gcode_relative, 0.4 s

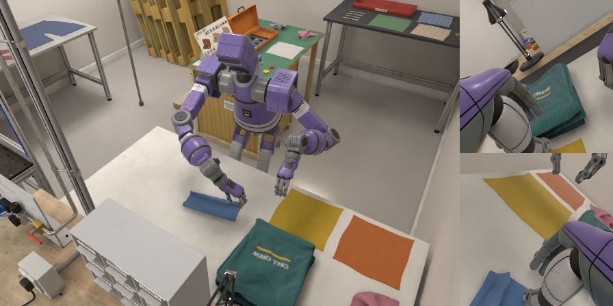R 528 136 871, 0 0 -100, -10 99 0, 29, tips 14 25 124, 21 69 125, 4 69 125, -12 69 121. L 470 318 962, 34 0 -94, -94 1 -34, 34, tips 14 -23 124, 21 -72 126, 4 -71 126, -13 -72 122. Base. Camera 1461 535 2067, -68 -31 -67, -40 92 -2

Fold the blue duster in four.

T1 G91 G1 X0.2 Y-1.5 Z-20.7 A0.0 B0.0 C0.0 S29.0
T2 G91 G1 X0.0 Y0.0 Z0.0 A0.0 B0.0 C0.0 S33.8
M100 (base) 0.3 0.0 0.0
